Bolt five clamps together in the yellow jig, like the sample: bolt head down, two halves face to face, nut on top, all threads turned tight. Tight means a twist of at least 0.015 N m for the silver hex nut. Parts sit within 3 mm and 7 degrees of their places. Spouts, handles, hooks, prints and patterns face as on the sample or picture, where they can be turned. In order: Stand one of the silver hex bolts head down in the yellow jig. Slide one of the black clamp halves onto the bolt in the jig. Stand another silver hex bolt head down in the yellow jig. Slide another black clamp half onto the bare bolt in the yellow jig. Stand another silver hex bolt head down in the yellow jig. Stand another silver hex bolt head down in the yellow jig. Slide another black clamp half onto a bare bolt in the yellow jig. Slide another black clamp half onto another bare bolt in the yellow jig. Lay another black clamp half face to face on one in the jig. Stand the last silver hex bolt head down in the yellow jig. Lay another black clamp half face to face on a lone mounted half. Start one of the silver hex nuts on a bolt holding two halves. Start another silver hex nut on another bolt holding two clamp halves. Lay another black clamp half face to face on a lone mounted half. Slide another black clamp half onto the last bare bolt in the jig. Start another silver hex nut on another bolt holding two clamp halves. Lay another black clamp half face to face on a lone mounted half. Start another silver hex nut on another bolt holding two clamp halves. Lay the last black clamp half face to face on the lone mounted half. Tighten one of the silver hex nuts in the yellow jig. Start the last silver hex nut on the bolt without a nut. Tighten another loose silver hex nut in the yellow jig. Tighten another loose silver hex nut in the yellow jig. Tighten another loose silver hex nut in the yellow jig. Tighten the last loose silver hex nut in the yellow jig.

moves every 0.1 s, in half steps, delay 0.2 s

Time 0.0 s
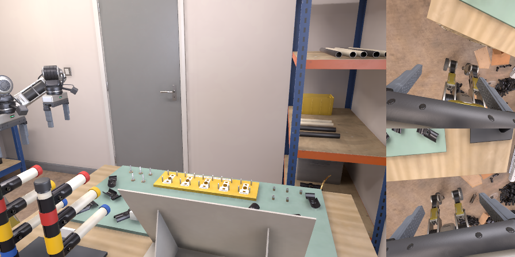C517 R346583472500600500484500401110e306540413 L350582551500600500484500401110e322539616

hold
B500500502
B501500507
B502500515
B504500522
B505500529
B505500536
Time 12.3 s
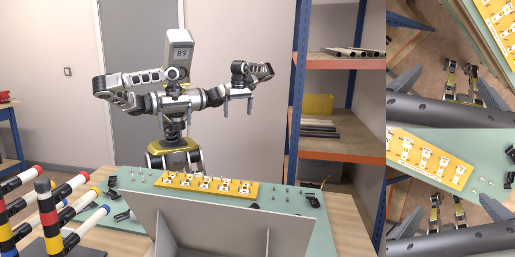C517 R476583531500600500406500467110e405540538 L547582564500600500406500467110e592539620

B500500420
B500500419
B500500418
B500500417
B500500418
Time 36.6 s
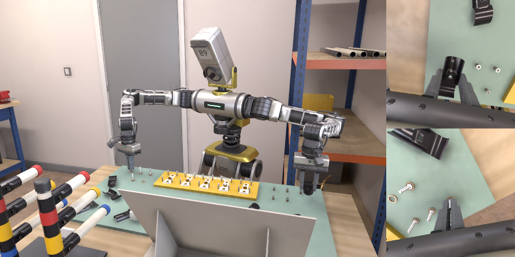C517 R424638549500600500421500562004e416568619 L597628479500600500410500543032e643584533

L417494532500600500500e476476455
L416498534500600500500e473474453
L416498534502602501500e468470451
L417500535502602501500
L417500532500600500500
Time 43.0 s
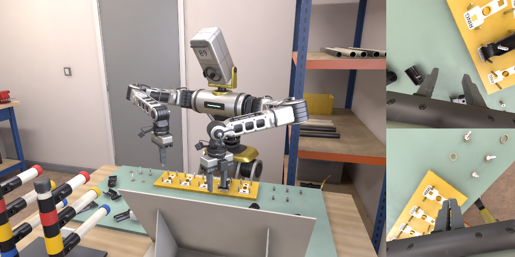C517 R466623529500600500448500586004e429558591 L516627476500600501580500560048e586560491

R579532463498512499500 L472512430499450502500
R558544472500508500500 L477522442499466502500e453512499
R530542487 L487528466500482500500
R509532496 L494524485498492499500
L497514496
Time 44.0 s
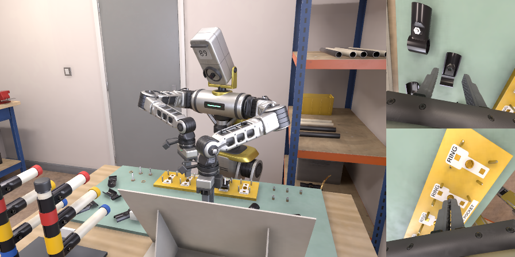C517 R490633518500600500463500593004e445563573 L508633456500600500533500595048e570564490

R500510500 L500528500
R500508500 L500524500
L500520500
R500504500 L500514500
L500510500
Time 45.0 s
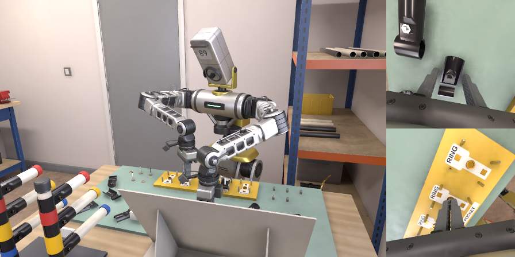C517 R490635518500600500463500593004e445564573 L508641456500600500533500594048e569569490

hold
hold
hold
R500500500
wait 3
R500500500500500500516
hold
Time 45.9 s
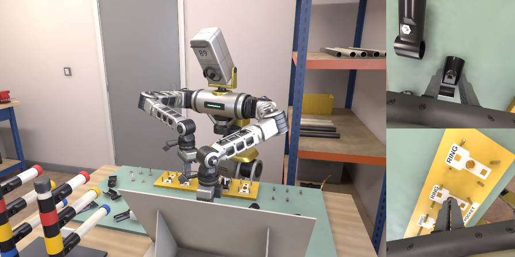C517 R490635518500600500462500593004e445564573 L508641455500600500533500594032e569569490

hold
hold
R500496500 L500496500
R500484500 L502482501
R490470501 L499462506500504500500
R470460504 L494440524500512500500
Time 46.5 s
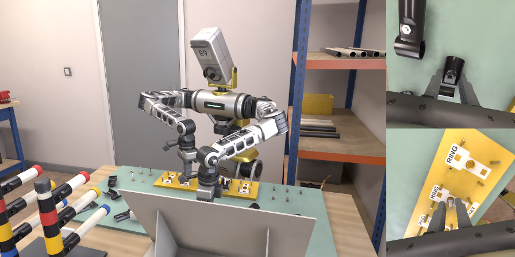C517 R490635518500600500462500593020e445564573 L508641455500600500533500594032e569569490

R447464510500502500504 L485434549500524500500
R422478514 L478446579500544500500
R406492517 L471468600501564498500e504472505
R400498516 L468484610501584498500e495480504
R400500516 L466494613502596501500e485490503
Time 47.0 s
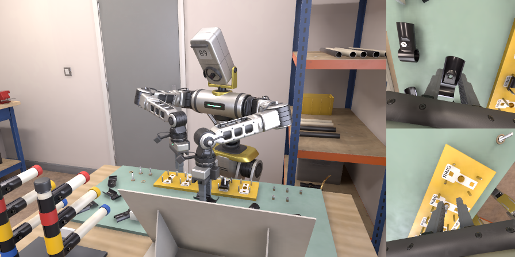C517 R479627520500600500463500593024e439560579 L505627466500600500551500586032e572562490

R399502518500500500500 L468498613502600501500e480494503
R401502519 L468500613500598500500e466496504
R402500517 L467500614500590500500e458494507
R403502515 L469502608501576498500
R407510516 L473504595501558498500
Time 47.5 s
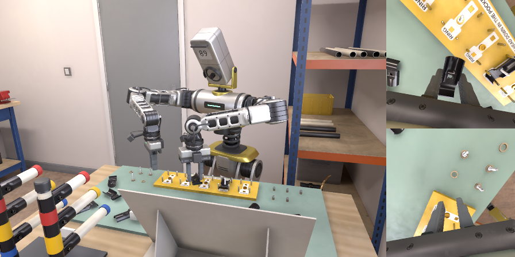C517 R452626525500600500463500593024e427561592 L496625496500600499599500517032e568559492

R424520513 L478510574502538501500
R458526507 L487518541502518501500
R483524502 L497522514502506501500
R496514500 L501514503
hold
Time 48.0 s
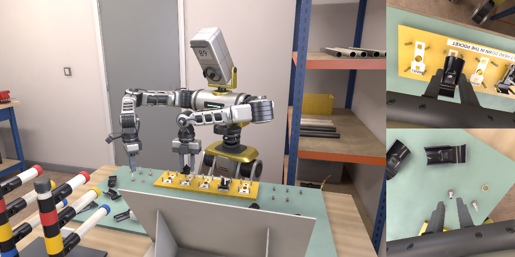C517 R431630529500600500463500593024e422565600 L490627518500600500595500469032e556559494

hold
hold
R503504499
R502508501 L500500500
R502512501 L500502500
R502512501 L500504500
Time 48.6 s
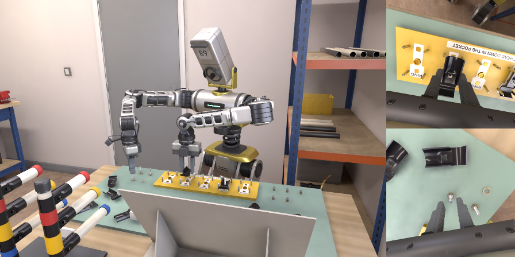C517 R430632529500600500463500593024e422566599 L490629519500600500595500469032e556560493

R500512500 L500506500
R500510500
R500510500 L500504500
R500512500 L500506500
R500512500 L500508500
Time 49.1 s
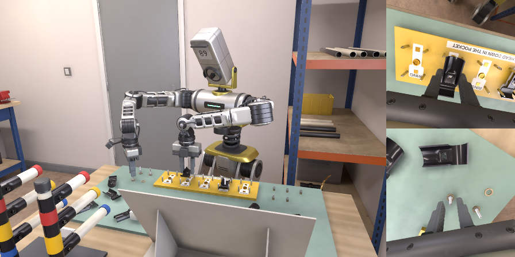C517 R430635529500600500463500593024e422567599 L490630519500600500595500469032e556561493

R500510500 L500510500
R500508500 L500510500
R500508500500500500476 L500510500
L500510500
L500510500
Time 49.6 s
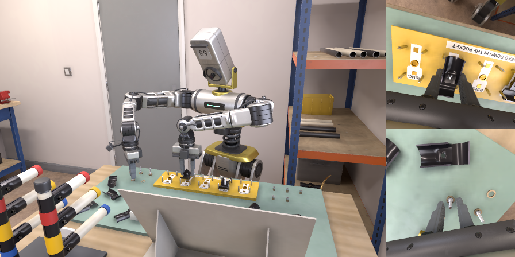C517 R430638529500600500463500593024e422569599 L490632519500600500595500469032e556562493

L500510500
L500512500
L500512500
L500510500
L500510500
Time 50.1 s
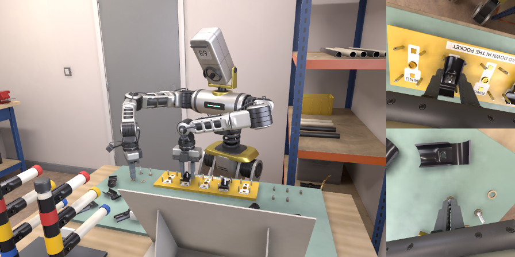C517 R430639529500600500463500593004e422569599 L490635519500600500595500469032e556564493

L500510500e495500502
Le496492503
hold
hold
hold
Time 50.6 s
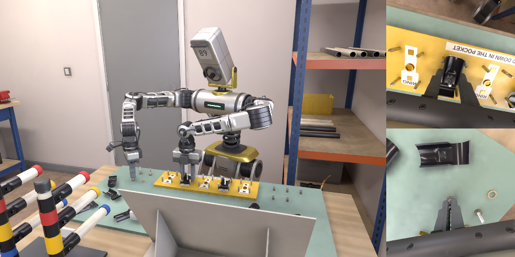C517 R430639529500600500463500593004e422569599 L490638519500600500595500469032e555564493

L500502500498500499512
hold
L498502499500500500500
hold
R500496500 L500496500
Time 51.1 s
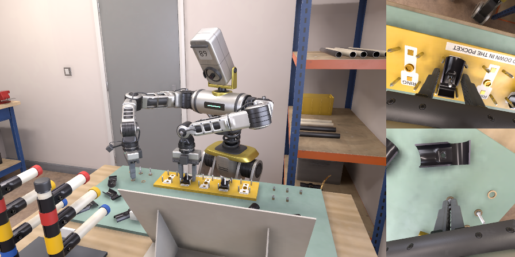C517 R430639529500600500463500593004e422569599 L490638519500600500595500469044e555564493

R500484500 L502484501
R496468503 L499468502
R481448515e494468519 L488452505
R463436530 L472448514500500500480
R443446546 L445464529
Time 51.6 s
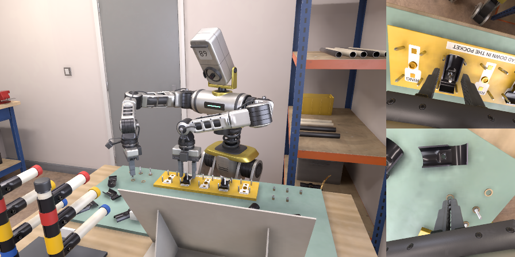C517 R430634529500600500463500593004e422568600 L490633519500600500595500469044e555562494

R429464555 L422482544
R422478560 L409494551
R421488562 L406498551e411508552
R421494562 L406500551e412504561
R421498562 L407502550
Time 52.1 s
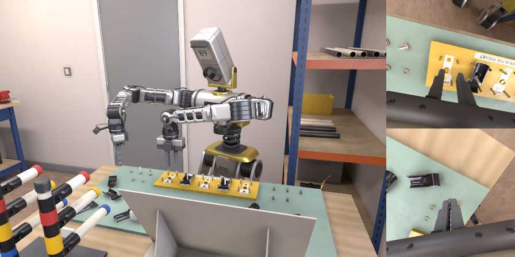C517 R412623543500600500463500593004e418562613 L471626529501600500595499469024e540560501

R424500561 L413510546
R432502554 L426518540
R449500539 L453526524
R469500524 L479528509
R485500510 L496518500
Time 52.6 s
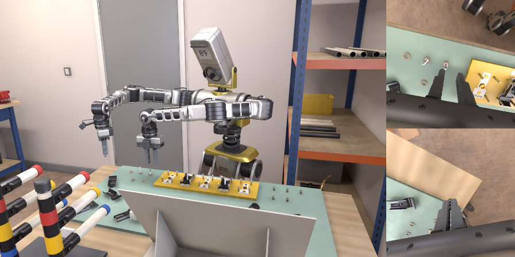C517 R392622559500600500463500593004e415564626 L449629541501600500595499469024e518565518

hold
R500500500
hold
L500502500
L498508499
L499516497
L501520498
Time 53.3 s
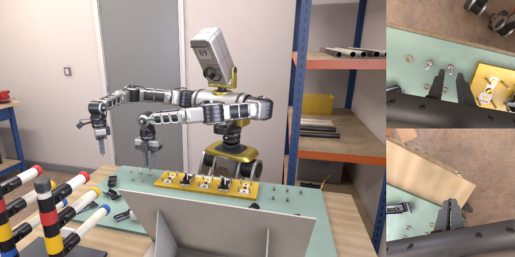C517 R389622561500600500463500593004e415564628 L447632542500600500595500469024e516567521

L500522500
L500518500
L500514500
L500510500
L500508500
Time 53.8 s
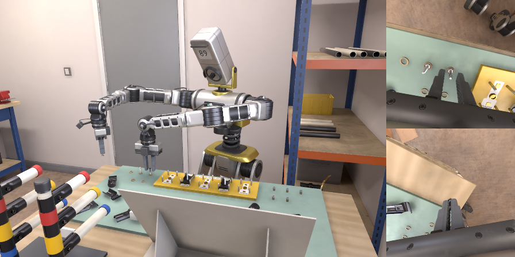C517 R389622561500600500463500593004e415564628 L447637542500600500595500469024e515570521

hold
hold
L500500500500500500476
hold
hold
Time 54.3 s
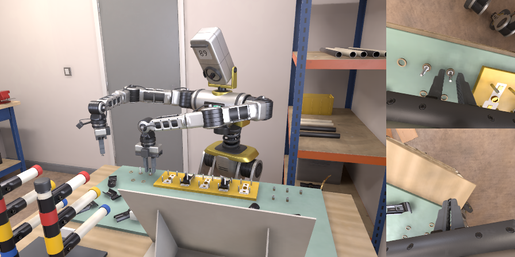C517 R389622561500600500463500593004e415564628 L447639542500600500595500469024e515571521

hold
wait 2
R515500494 L500484500e499482502
R530500487500502500500 L505468498
R552498476500504500500 L525448488500498500500
R570498468500506500500e503488486 L548436478500496500500
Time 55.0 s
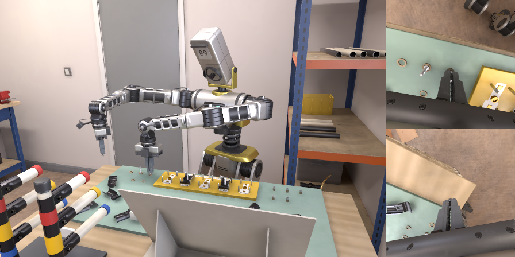C517 R391622560500600500463500593004e415564628 L447638542500600500595500469004e515570521

R581500464500510500500 L578444465500492500500
R584500464500512500500 L600464459500490500500
R582500463500516500500 L611482455501488498500e598474428
R582500463499518497500 L613492455501484498500e601476439
R582498463499520497500 L614498453501480498500e607484446
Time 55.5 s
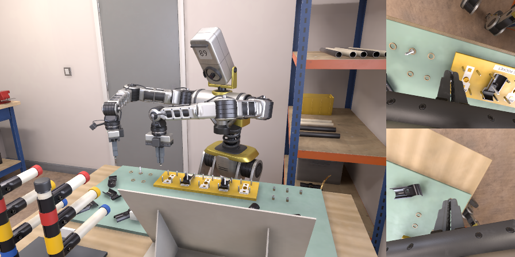C517 R409622552499600500470500595004e416562624 L463624535499600500597501474004e530560507

R582500463500522500500 L614502453501478498500e611490455
R582500463500524500500 L614502450501476498500e615494465
R583500465500524500500 L614502450501474498500e619500474
R582500463500522500500 L613502452499474497500e623504483
R582500463500520500500 L614502453499476497500e624510494
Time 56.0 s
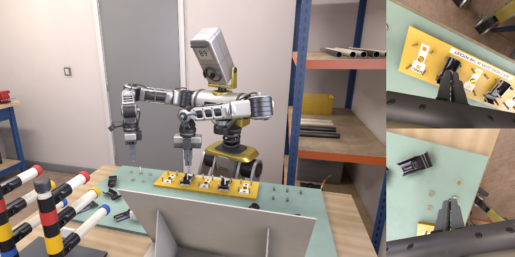C517 R431622542500600500489500599004e418560612 L494623522499600500600501492004e560556494

R582500463498518499500 L613500452501480498500e631514505
R581500464498516499500 L614502453501482498500e634520518
R581504464500514500500 L614504453498486499500e629526531
R579512463500510500500 L609508455498488499500
R572530468500508500500 L593526459501492498500
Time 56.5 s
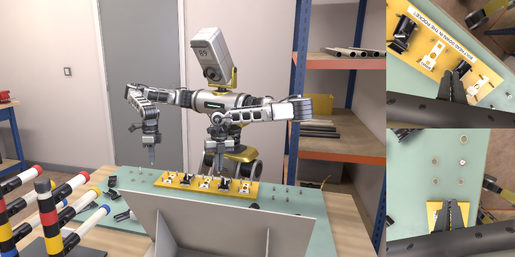C517 R454622532500600500508500600004e425558597 L525623509499600500599500513004e595559493

R557546474 L572544468501494498500
R531546485499502497500 L542544482
R510536494 L515534494
R500520500 L501518498
L500508500
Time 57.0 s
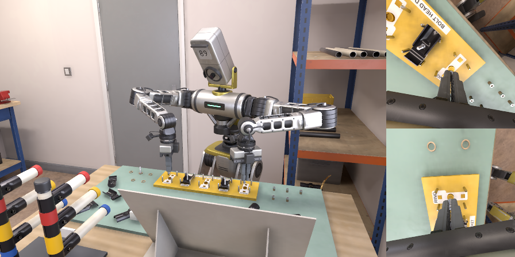C517 R471631524500600500514500599004e433562584 L547631500500600501598500520004e619568503

hold
hold
R499504502 L498502499
R499508502499502502500 L498506499
R500512500 L498510499
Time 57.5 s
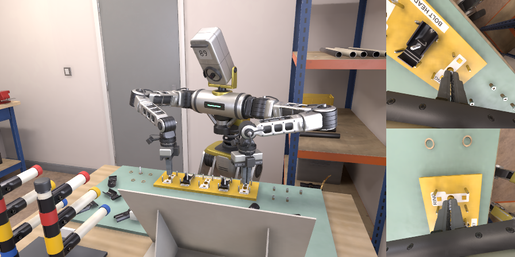C517 R471633524501600500514500599004e433563584 L547633500500600500598500520004e619569503

R500510500 L499510502
R500508500 L499508502
hold
L500504500
hold
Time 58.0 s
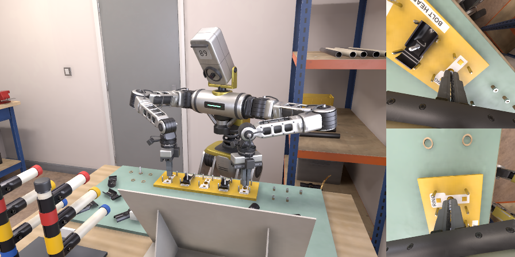C517 R471635524500600499515501599004e433564584 L547635500500600500598500520004e618569503

hold
L500500500
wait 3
R497504501502500501516 L500500500500500500516
hold
R500502500
hold
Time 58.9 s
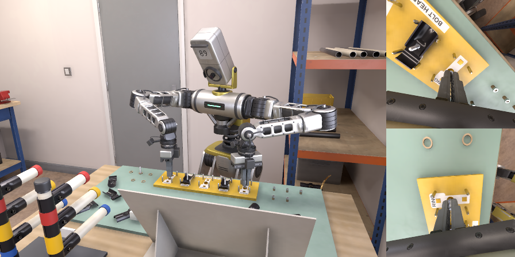C517 R471635524500600500515500599019e433564584 L547635500500600500598500520005e618569503

R501494498 L500496500
R500480500 L498484499
R493466501 L498470492500498500500
R473458499500506500500 L492460473500494500500
R452462497500514500528 L483462448500488500528
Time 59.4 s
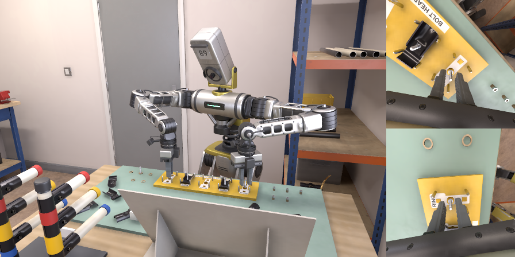C517 R471634524500600500515500599020e433563584 L547634500500600500598500520020e618569503

R431478497500522500500 L474478422500478500500
R420492497501532498500 L469492406500466500500
R413498496500544500500 L469500401500456500500e450484475
R413500496500556500500 L469500399498446499500
R415502497500566500500 L469500399498436499500
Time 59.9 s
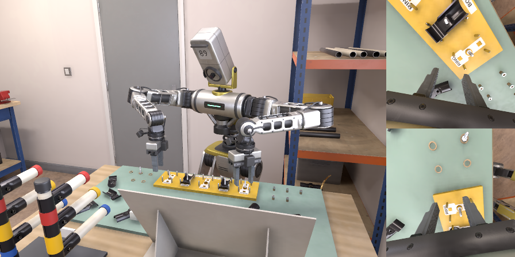C517 R457626524500600500531500595048e429561590 L542626484500600500593500537048e612566499

R415502497500572500500 L469502399500430500500
R416500495500574500500 L469500399499430502500
R418500496500568500500 L469500401498434499500
R418500496499556502500 L470502404498444499500e413498484
R422502496501544503500 L471504407498456499500
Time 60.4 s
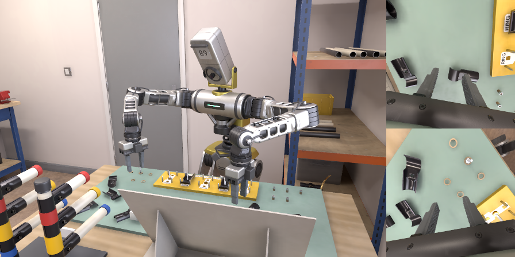C517 R433626523501600500581499559048e426562594 L533626456500600501557499582048e595564493

R436508497502530501500 L475506420497468501500
R445514497500520500500 L481514435497478501500
R455520498499514502500 L485520448498486499500
R471524498499510502500 L489526469498490499500
R488524498 L496526486
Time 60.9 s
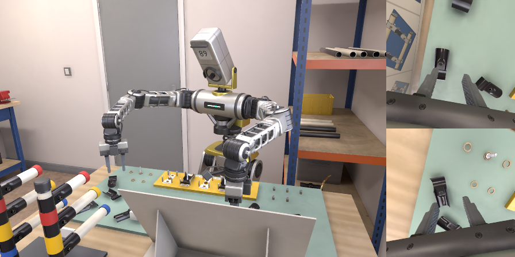C517 R414628522501600500597499525048e427565592 L526628434500600500523500597048e571567490

R496514498500502500500 L501516494
L501506498500500500500
R500500500
hold
R500502500 L500504500
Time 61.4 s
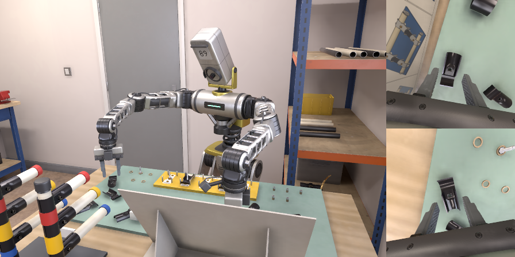C517 R410632522500600500598500520048e427568591 L525633430500600500518500598048e562572491

R499512502500498500500 L500512500
R498522504 L500520500
R497528501500498500500 L498526499
R497528501 L498528499
R500524500 L500524500
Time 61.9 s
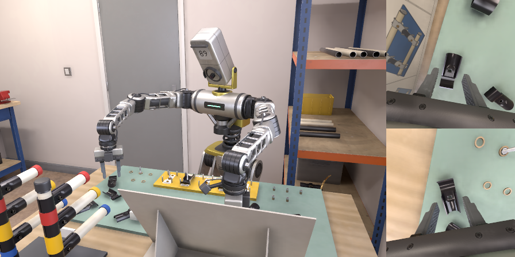C517 R410635522500600500598500521048e427569591 L525635430500600500518500598048e562573491

R500518500 L502518501
R500512500 L501512498
R500508500 L501508498
hold
hold
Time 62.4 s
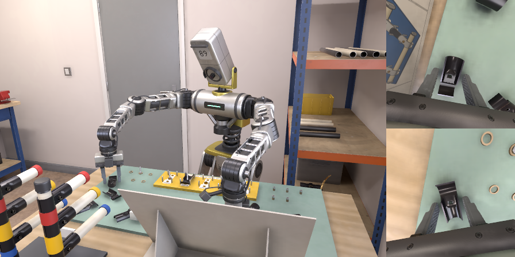C517 R409641522500600500598500521048e427572591 L525641429500600500518500598048e561576491

R502500501500500500460 L500500500500500500460
R500500500500500500460 L500500500500500500460
R500500500500500500460 L500500500500500500460
R500500500500500500490
R500500500500500500490
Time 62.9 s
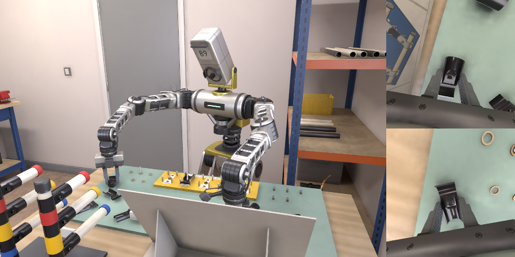C517 R409641522500600500598500521032e427573591 L525641429500600500518500598032e561577491

R500500500500500500490
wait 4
R500486500e501484498 L500486500
R503468499500498500500 L501468503
R513448500500486500500 L505446516500504500500
R528442504500472500500 L510436535500512500500
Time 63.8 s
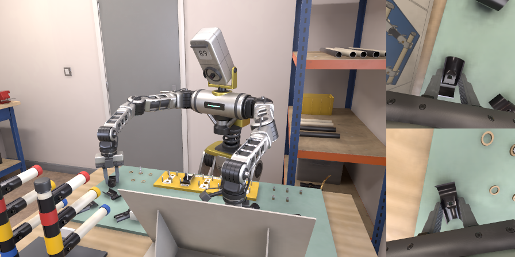C517 R409640522500600500598500521032e427571591 L525640429500600500518500598032e561576491

R545448502500448500500 L518444555500522500500e590448497
R557462504500426500500 L523464571502530501500
R566476504500412500500 L524480581502544501500
R572484502500404500500 L526486587500558500500
R575492504501400498500 L526494590500574500500
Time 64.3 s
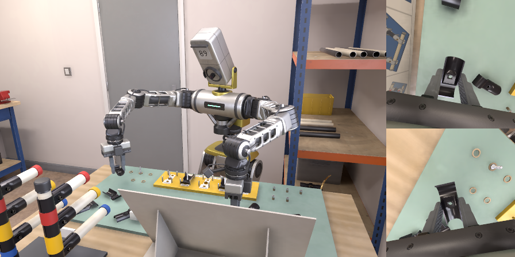C517 R419628523500600500583500556032e426564594 L528627441500600500533500595032e580565490

R578496504501400498500 L528500590503586499500e570500518
R576498503500400500500 L528500590503592499500e558498518
R576500503500398500500 L528500590501596498500
R578500504500398500500e509496487 L528502590501592498500
R578500504501398498500e512496482 L527500588502582501500
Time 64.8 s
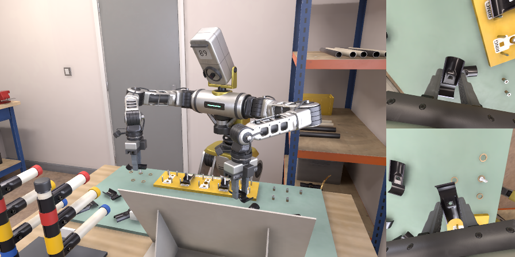C517 R439625523500600500504500600032e426562594 L536625464500600500586501551032e601563495

R576498503501400498500e514500478 L527500588502568501500
R576500503500402500500e514504478 L526500590501554498500
R573502503500414500500e517502477 L527502585501540498500
R571506504500432500500e518504476 L526506578501530498500
R551514503500458500500e515504481 L516516554502518501500
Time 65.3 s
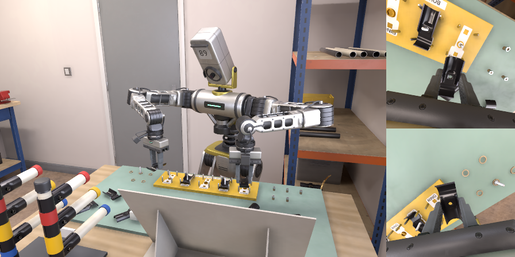C517 R460625524500600500421500561032e429562589 L543625489500600499599500483032e614566501

R524522502501482498500 L506524526
R504520500501496498500 L501520507
hold
R500500500 L500500500
hold
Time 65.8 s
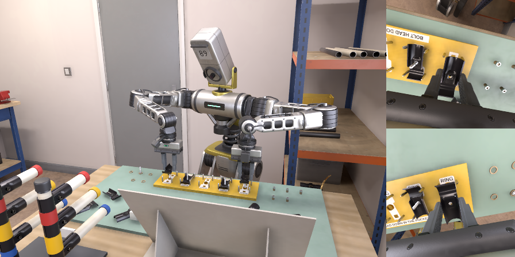C517 R471629525500600501405500530032e432564585 L547629501500600500595500469032e619568503

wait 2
R500502500 L500502500
R500506500 L500506500
R500510500 L500510500
R500510500 L500510500
R500512500 L500510500
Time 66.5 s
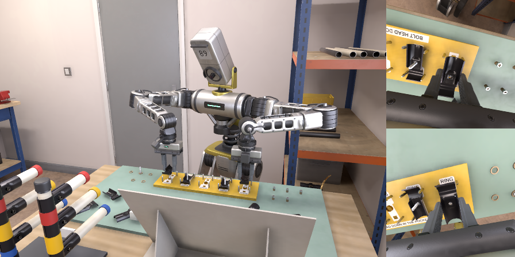C517 R471630525500600500405500531032e432564585 L547630501500600500595500469032e619568503

R500512500 L500510500
R500512500 L500512500
R500510500 L500512500
R500510500 L500510500
R500510500 L500510500
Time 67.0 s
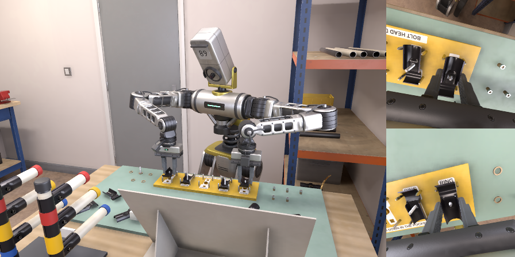C517 R471633525500600500405500531032e432566584 L547633501500600500595500469032e619569503

R500510500 L500510500
R500510500 L500510500
R500510500 L500510500
R500512500 L500510500
R500512500 L500510500
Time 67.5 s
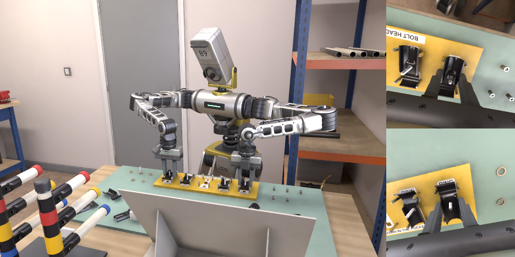C517 R471636525500600500405500531032e432567584 L547636501500600500595500469032e619570503

L500508500
hold
hold
L500500500
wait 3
R500502500500500500512 L500500500500500500512
hold
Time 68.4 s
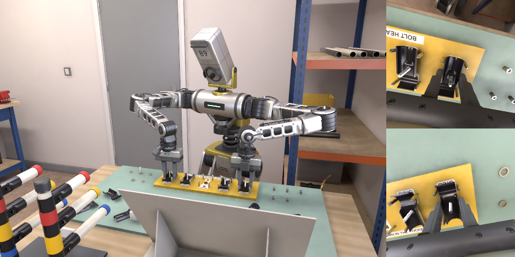C517 R471638525500600500405500531032e432568584 L547638501500600500595500469032e618570503

hold
hold
R500496500 L500498500
R500484500 L500486500
R497468501 L502470496
R490454506 L508454489
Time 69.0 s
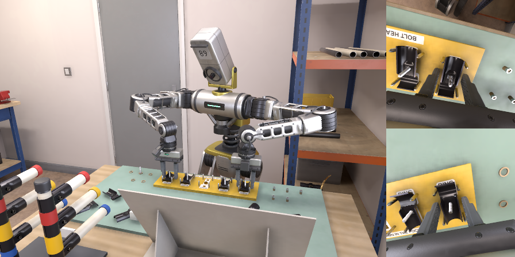C517 R471638525500600500405500531044e432568584 L547638501500600500595500469044e618570503

R479450514500500500480 L517450473500498500504
R463462523 L533464443500494500500
R447480530 L549482418501488498500
R441492534 L559494404501484498500
R441498534 L559500400498480499500
